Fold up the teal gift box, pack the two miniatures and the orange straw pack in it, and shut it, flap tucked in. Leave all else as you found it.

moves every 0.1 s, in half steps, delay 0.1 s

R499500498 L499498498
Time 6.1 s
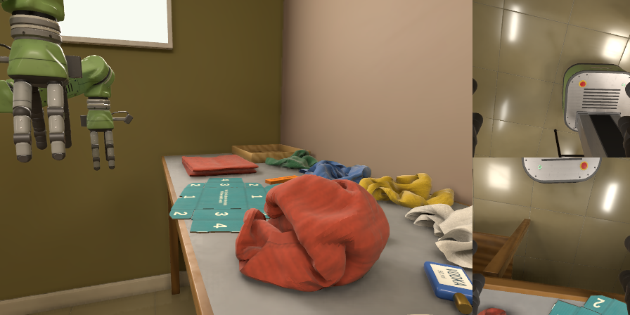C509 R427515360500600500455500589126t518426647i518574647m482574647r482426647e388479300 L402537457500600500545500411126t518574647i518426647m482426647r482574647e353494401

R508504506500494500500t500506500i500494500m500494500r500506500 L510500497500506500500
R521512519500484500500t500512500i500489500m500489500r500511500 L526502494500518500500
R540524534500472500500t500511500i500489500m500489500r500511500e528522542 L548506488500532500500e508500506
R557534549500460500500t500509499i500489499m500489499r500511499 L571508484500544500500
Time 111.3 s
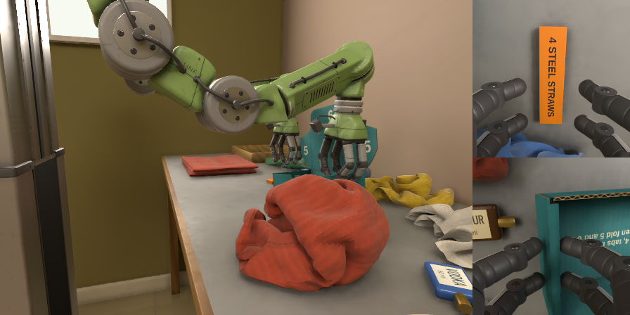C509 R561539411498600508464491593017t519483645i518516646m482517646r482484646e494499379 L545545498499600499450500586047t518532647i518469646m482469647r482531647e472484473

R518486398496466498500i500505501m500504501r500496501
R517488394496466498500t500491501i500509501m500509501r500491501 L499500498
R519488392497466497500t500496500i500504500m500503500r500497500
R517486394497466497500t500493500i500507500m500507500r500493500
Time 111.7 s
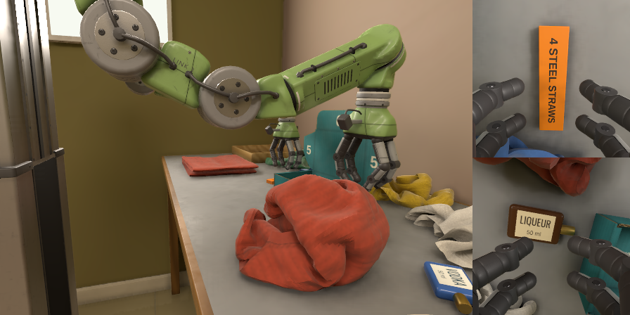C509 R565537390497600506443494582032t519475647i518524646m482524647r482476647e494497372 L545547497500600500450500587048t518532647i518468647m482468647r482532647e472486473

R517486394496464498500t500498500i500502500m500502500r500498500
R517486394496464498500t500493500i500507500m500508500r500493500
R517486394495466497500t500497500i500503500m500503500r500497500
R518486395496466495500t500492500i500508500m500508500r500492500
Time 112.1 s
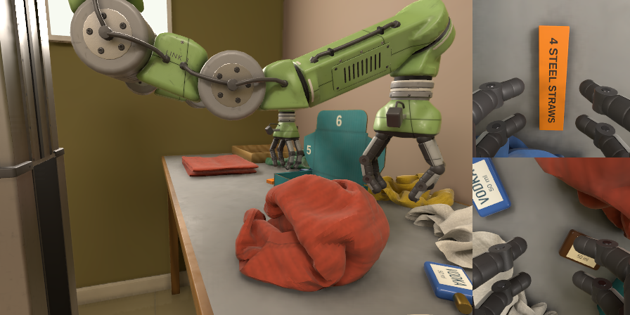C509 R570534367498600503424496565043t519470647i518529646m482529647r482471647e496493363 L545547497500600500450500587048t518532647i518468647m482468647r482532647e472486473

R518488398497466497500t500498500i500503500m500502500r500497500
R516496410496472498500t500493500i500508500m500507500r500493500
R510512431496478498500t500498500i500503500m500503500r500497500
R505538456497486497500t500493500i500508500m500508500r500492500
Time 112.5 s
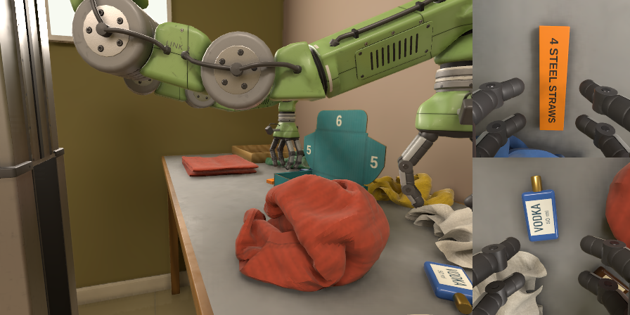C509 R574533347499600501412498547055t519464647i518535646m482535647r482465647e499489355 L545547497500600500450500587048t518532647i518468647m482468647r482532647e472486473

R500558479499492498500t500493500i500508500m500508500r500492500
R499562493i500507500
R499552498
R498528501
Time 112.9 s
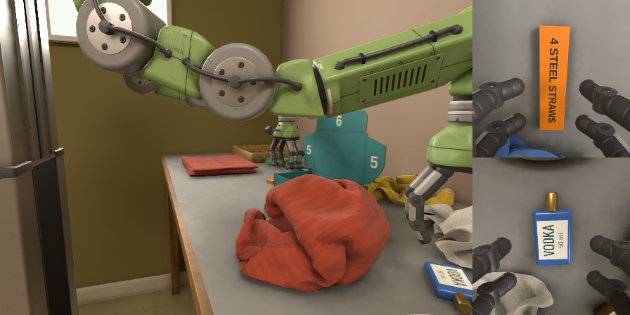C509 R575545342499600500409499542070t519457647i518543646m482542647r482457647e499493353 L545547497500600500450500587048t518532647i518468647m482468647r482532647e472486473

R496508501
hold
hold
hold
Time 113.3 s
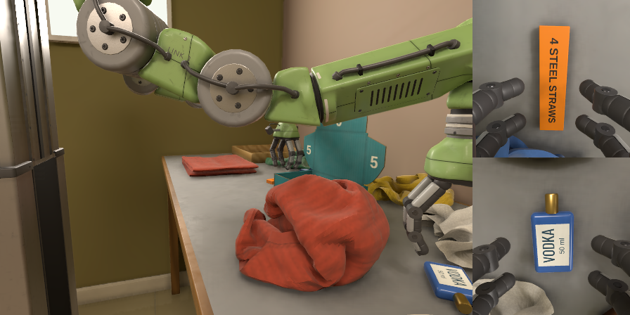C509 R574547342499600500409499542071t519456647i518544646m482543647r482457647e499495353 L545547497500600500450500587048t518532647i518468647m482468647r482532647e472486473

hold
R498498501
R500496503 L497498503
hold
hold
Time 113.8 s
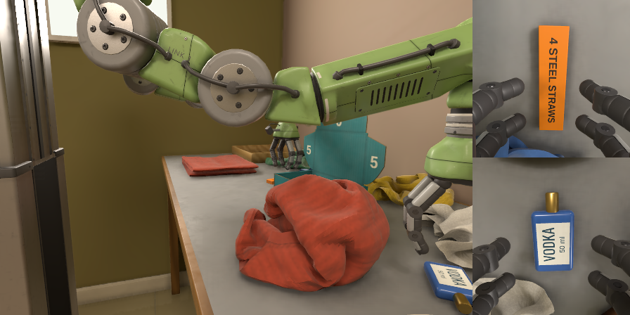C509 R575547342499600500409499542071t519456647i518544646m482543647r482457647e499495353 L545547497500600500450500587048t518532647i518468647m482468647r482532647e472486473

R496498501
hold
R494506500
R493518498
R493532498499498498500
R493542498
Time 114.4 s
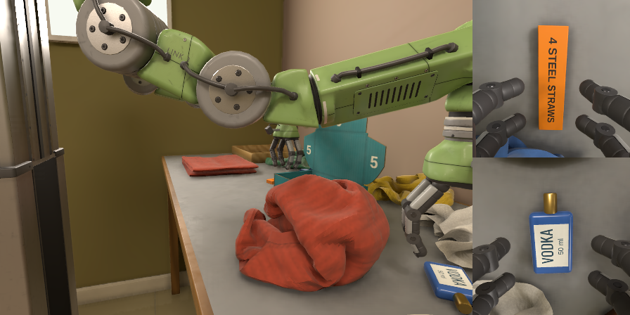C509 R574549342499600500409499542071t519456647i518544646m482543647r482457647e498496353 L545547498500600500450500587048t518532647i518468647m482468647r482532647e472486473

R494544500
R496534501
R498520501
R498508501
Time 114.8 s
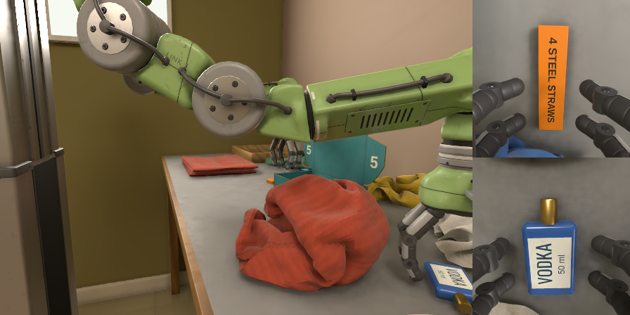C509 R573558342500600500409500541071t519456647i518544646m482543647r482457647e497499353 L545547498500600500450500587048t518532647i518468647m482468647r482532647e472486473

R497500500
hold
Rt500505500i500495500m500495500r500505500
hold
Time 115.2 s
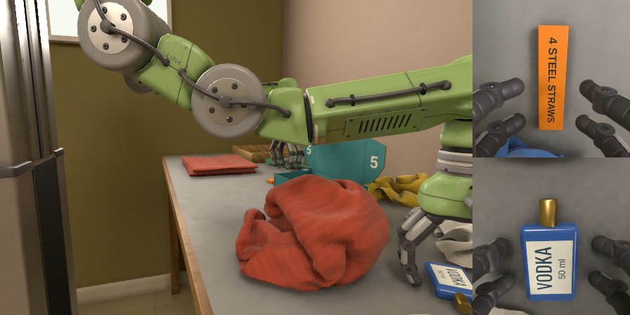C509 R573559342500600500409500541071t519456647i518544646m482543647r482457647e497499353 L545547498500600500450500587048t518532647i518468647m482468647r482532647e472486473

Rt500505500i500495500m500495500r500505500
Rt500505500i500495500m500495500r500505500
Rt500505500i500495500m500495500r500505500
Rt500505500i500495500m500495500r500505500
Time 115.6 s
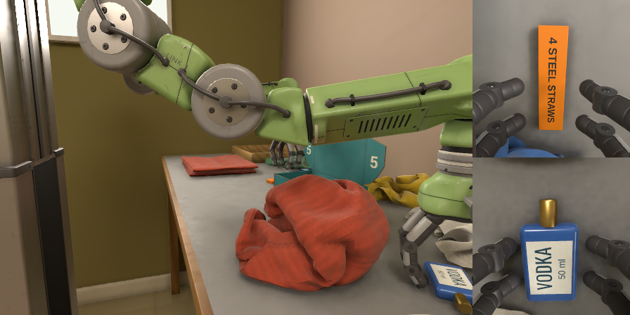C509 R573559342500600500409500541059t519463647i518538646m482537647r482463647e497499353 L545547498500600500450500587048t518532647i518468647m482468647r482532647e472486473

Rt500505500i500495500m500495500r500505500
Rt500505500i500495500m500495500r500505500
Rt500505500i500495500m500495500r500505500
Rt500502500i500499500m500495500r500505500
Rt500504499i500495499m500494499r500505499
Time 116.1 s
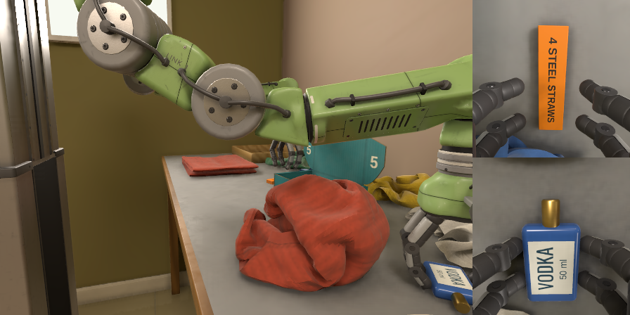C509 R573559342500600500409500541047t519469647i518533647m482532647r482468647e497499353 L545547498500600500450500587048t518532647i518468647m482468647r482532647e472486473

Rt500509498i500487497m500487497r500513497
Rt500514496i500479494m500479494r500520494
Rt500514496i500479495m500479494r500521494
R497490500
R497476500
R498456501
R498440501r500520495
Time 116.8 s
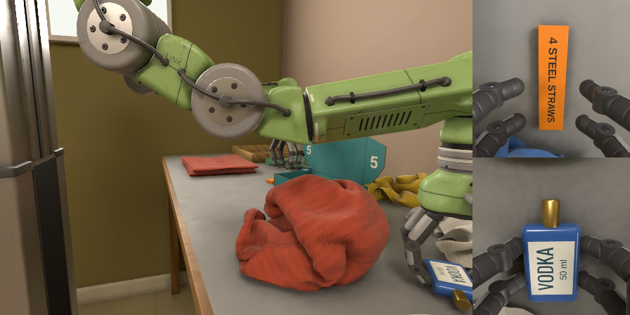C509 R573557342500600500409500541045t519470646i518531646m482531646r482470646e497499353 L545547498500600500450500587048t518532647i518468647m482468647r482532647e472486473

R498440501
R497450500
R497466500
hold
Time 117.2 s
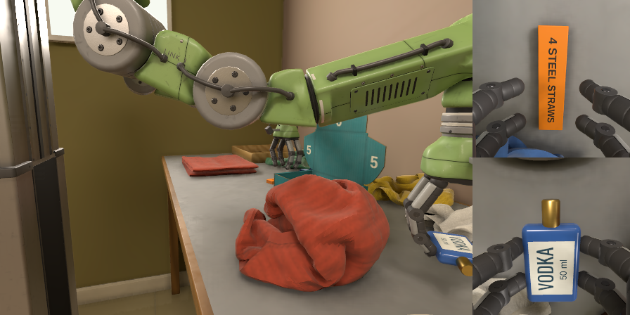C509 R573546342500600500409500541044t519470646i518531646m482531646r482470646e497495353 L545547498500600500450500587048t518532647i518468647m482468647r482532647e472486473

hold
R498498501
hold
R497486500
